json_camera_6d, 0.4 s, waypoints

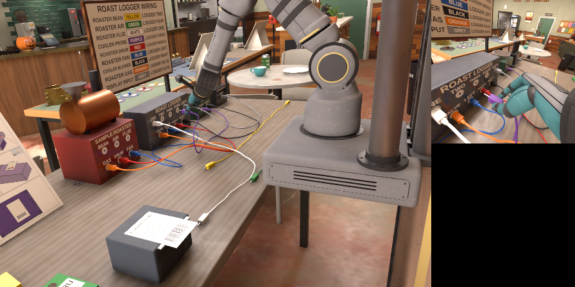R -93 -114 1175, -50 70 51, 30 -41 86, 4, tips 14 27 104, 14 48 105, 6 38 53. Base. Camera 448, -8 -92 -37
{"arm": {"position": [-0.093, -0.114, 1.175], "rotation": [-0.813, -0.583, 0.005, 0.299, -0.411, 0.861], "gripper": 0.004, "thumb": [0.014, 0.027, 0.104], "index": [0.014, 0.048, 0.105], "middle": [0.006, 0.038, 0.053]}, "base": [0.000, 0.000, 0.000]}

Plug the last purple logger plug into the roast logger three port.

{"arm": {"position": [-0.113, -0.111, 1.227], "rotation": [-0.782, -0.606, 0.142, 0.436, -0.369, 0.821], "gripper": 0.000, "thumb": [0.014, 0.039, 0.100], "index": [0.016, 0.035, 0.100], "middle": [0.006, 0.038, 0.053]}, "base": [0.000, 0.000, 0.000]}
